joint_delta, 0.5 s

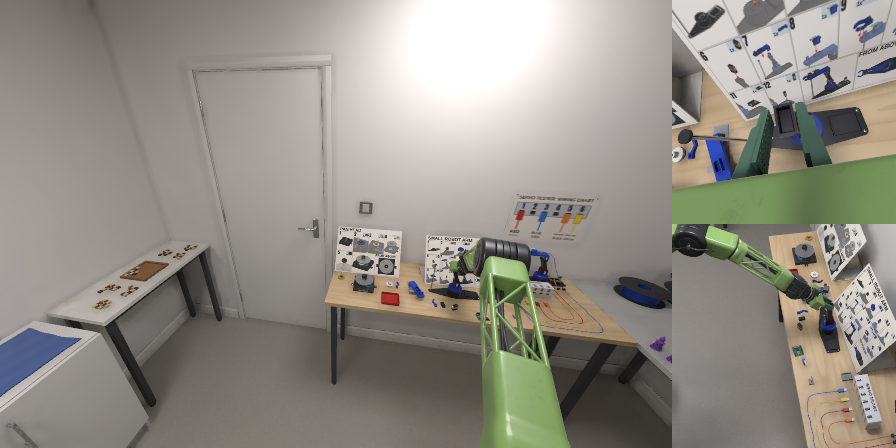R joints 13 71 57 62 11 110, 1266 -246 160, 73 0 -68, 0 -100 -1, 30. Torso joints 816. Base. Camera 31 211 970, 89 16 -42, 18 -98 0

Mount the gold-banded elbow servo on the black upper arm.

R499490507497492511500 B500500500
